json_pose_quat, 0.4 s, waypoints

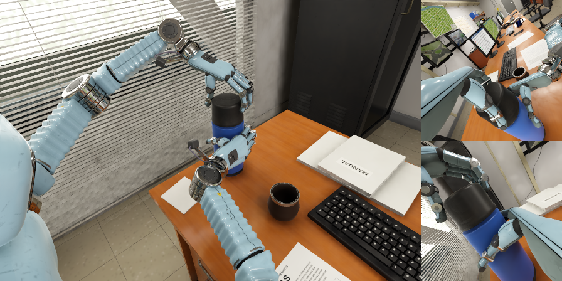R 693 150 141, 18 94 -30, 98 -18 4, 101, tips 18 32 127, 25 149 126, 6 150 125, -11 149 122, -28 143 106. L 698 147 256, 0 1 -100, -44 90 1, 95, tips 20 -33 128, 24 -144 127, 6 -145 127, -12 -140 122, -27 -139 107. Camera 294 -348 618, 45 65 -61, 78 -62 -9
{"right": {"position": [0.693, 0.150, 0.141], "rotation": [0.367, -0.613, -0.526, -0.462], "gripper": 0.101, "thumb": [0.018, 0.032, 0.127], "index": [0.025, 0.149, 0.126], "middle": [0.006, 0.150, 0.125], "ring": [-0.011, 0.149, 0.122], "little": [-0.028, 0.143, 0.106]}, "left": {"position": [0.698, 0.147, 0.256], "rotation": [0.000, -0.225, 0.974, 0.005], "gripper": 0.095, "thumb": [0.020, -0.033, 0.128], "index": [0.024, -0.144, 0.127], "middle": [0.006, -0.145, 0.127], "ring": [-0.012, -0.140, 0.122], "little": [-0.027, -0.139, 0.107]}}

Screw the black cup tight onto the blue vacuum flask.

{"right": {"position": [0.691, 0.150, 0.136], "rotation": [0.376, -0.601, -0.533, -0.463], "gripper": 0.086, "thumb": [0.014, 0.054, 0.129], "index": [0.023, 0.121, 0.130], "middle": [0.006, 0.133, 0.127], "ring": [-0.011, 0.144, 0.123], "little": [-0.027, 0.138, 0.108]}, "left": {"position": [0.699, 0.147, 0.254], "rotation": [0.001, -0.210, 0.978, 0.001], "gripper": 0.083, "thumb": [0.020, -0.037, 0.130], "index": [0.024, -0.141, 0.127], "middle": [0.005, -0.143, 0.127], "little": [-0.027, -0.139, 0.106]}}
